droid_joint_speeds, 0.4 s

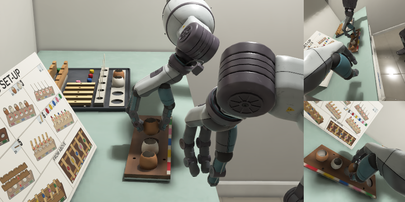R joints 80 30 -94 108 32 -89 102, 646 -19 67, -1 0 -100, 94 -33 -1, 37, tips 22 29 153, 34 86 155, 9 86 155. L joints 48 54 -32 92 94 -82 -60, 638 349 140, -1 0 -100, -15 99 0, 20, tips 21 -38 153, 30 -78 155, 6 -78 154. Torso joints 553. Base. Camera 923 974 559, -25 -89 -38, -96 26 2

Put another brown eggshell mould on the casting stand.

[-0.02, -0.03, -0.01, -0.02, -0.04, 0.02, 0.00, 0.81, 0.000, 0.000, 0.000, 0.000, 0.000, 0.000, 0.000, 0.000, 0.000, 0.00, 0.00, 0.00, 0.00, 0.00, 0.00, 0.00, 0.83, 0.000, 0.000, 0.000, 0.000, 0.000, 0.000, 0.000, 0.000, 0.000, 0.000, 0.000, 0.000, 0.000]
